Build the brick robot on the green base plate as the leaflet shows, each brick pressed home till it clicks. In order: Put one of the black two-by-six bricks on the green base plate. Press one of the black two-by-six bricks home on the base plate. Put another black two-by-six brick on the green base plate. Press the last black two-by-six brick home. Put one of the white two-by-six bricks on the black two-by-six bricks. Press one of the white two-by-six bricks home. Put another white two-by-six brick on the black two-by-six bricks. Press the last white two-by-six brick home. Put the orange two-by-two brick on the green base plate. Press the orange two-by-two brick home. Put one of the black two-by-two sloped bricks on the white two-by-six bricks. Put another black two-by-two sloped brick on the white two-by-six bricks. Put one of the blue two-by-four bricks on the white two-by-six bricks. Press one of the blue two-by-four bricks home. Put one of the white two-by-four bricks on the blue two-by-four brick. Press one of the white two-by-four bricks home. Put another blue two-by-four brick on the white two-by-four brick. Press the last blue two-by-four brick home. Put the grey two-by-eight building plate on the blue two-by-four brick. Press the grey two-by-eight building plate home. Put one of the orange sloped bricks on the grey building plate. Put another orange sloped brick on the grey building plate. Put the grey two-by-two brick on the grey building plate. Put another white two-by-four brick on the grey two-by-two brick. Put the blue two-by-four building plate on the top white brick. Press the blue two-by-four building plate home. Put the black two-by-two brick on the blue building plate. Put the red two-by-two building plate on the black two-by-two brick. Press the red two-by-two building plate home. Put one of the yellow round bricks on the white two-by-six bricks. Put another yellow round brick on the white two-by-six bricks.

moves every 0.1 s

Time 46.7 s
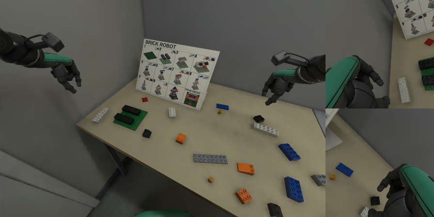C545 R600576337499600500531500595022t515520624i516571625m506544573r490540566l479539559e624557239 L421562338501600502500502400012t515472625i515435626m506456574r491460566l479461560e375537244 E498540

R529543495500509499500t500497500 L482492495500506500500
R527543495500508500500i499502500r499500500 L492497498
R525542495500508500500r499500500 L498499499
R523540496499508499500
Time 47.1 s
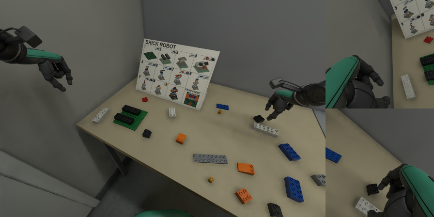C545 R612594335499600500543500590028t515517624i515576625m506544574r490540566l479539559e621567231 L416559336501600501494502400012t515472625i515435626m506456574r491460566l479461560e374536240 E498540

R519536497499506499500
R514532497500505499500
R509524498
R504511499
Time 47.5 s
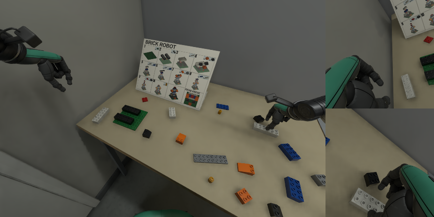C545 R619608334500600500549500587027t515517624i515576625m506544574r490540566l479539559e618572228 L416559336501600501494501400012t515472625i515435626m506456574r491460566l479461560e374536240 E498540

R501502499500501500500
hold
hold
hold
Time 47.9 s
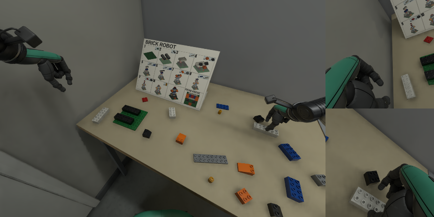C545 R619609333500600500550500587027t515517624i515576625m506544574r490540566l479539559e618572228 L416559336501600501494501400012t515472625i515435626m506456574r491460566l479461560e374536240 E498540

R502509498500499500500
R504517495
R503518496
R501514499
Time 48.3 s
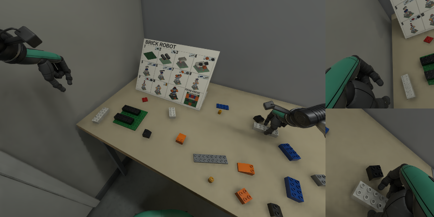C545 R620615332500600500549500587027t515517624i515576625m506544574r490540566l479539559e617574226 L416559336501600501494501400012t515472625i515435626m506456574r491460566l479461560e374536240 E498540

R500508500
hold
hold
R500500499t500503500i500497500
Rt500508500i500492500
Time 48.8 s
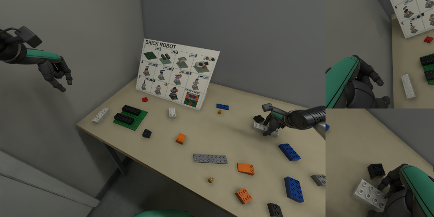C545 R620617332500600500549500587026t515519624i515575625m506544574r490540566l479539559e617574226 L416559336501600501494501400012t515472625i515435626m506456574r491460566l479461560e374536240 E498540

R500500500t500512500i500488500
Rt500511500i501488500
Rt500505500i500495500
Rt500506498i501492497m500500499r500500499
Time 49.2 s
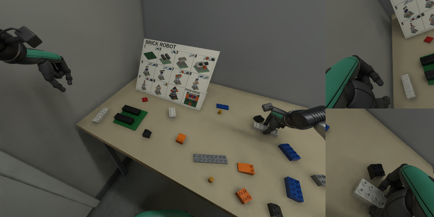C545 R620616332500600500549500587016t515525625i515568626m506544574r490540566l479539559e617574226 L416559336501600501494501400012t515472625i515435626m506456574r491460566l479461560e374536240 E498540

Rt501515495i502483494m500500497r500500497l500500498
Rt502523492i504476491
Ri504478493m500500497r500500497l501500497
Rt502524493i504477493m500500497r500500497
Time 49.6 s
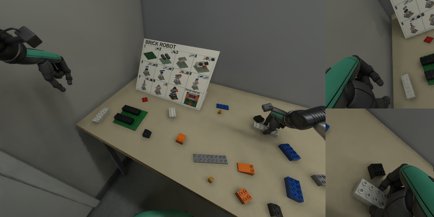C545 R620617332500600500549500587014t515526624i516567625m506544571r490540563l479540556e617574226 L416559336501600501494501400012t515472625i515435626m506456574r491460566l479461560e374536240 E498540

R499498500t502523493m500500497l501500498
R494489501500499500500i503477492m500500497r500500497l500500498
R488481502500497500500
R475482503500493500500t503523493m500500497r500501497l500500498e505493505
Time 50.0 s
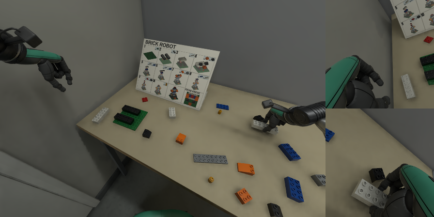C545 R616611333500600500546500589014t515526624i515566625m506544568r490540560l479540554e617573226 L416559336501600501494501400012t515472625i515435626m506456574r491460566l479461560e374536240 E498540

R463487505500489500500e505493507 L500500500
R455491507500486500500m500500497r500501498l500501498
R451492508500485500500
R449493507500485501500m500501498r500501499
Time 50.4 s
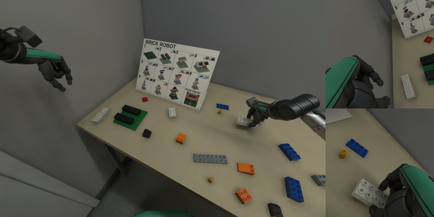C545 R596608335501600499527500596014t515526624i515566625m506544564r490541557l478541552e619571231 L417559336501600501494501400012t515472625i515435626m506456574r491460566l479461560e374536240 E498540

R449494507501486501500
R449495508501486501500m500501498r500501499l500501499
R448495508500486501500
R448496507500486500500
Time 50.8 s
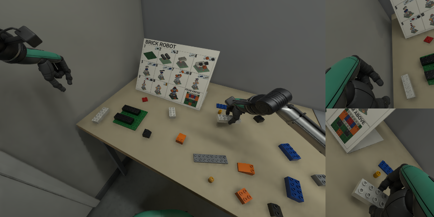C545 R573606339500600500506500600015t515526624i515566625m506545562r490542556l478542551e615575241 L417559336501600501494501400012t515472625i515435626m506456574r491460566l479461560e374536240 E498540

R449496507501485500500r499501499
R449496507501485501500
R449496507500486501500
R449496508500486501500
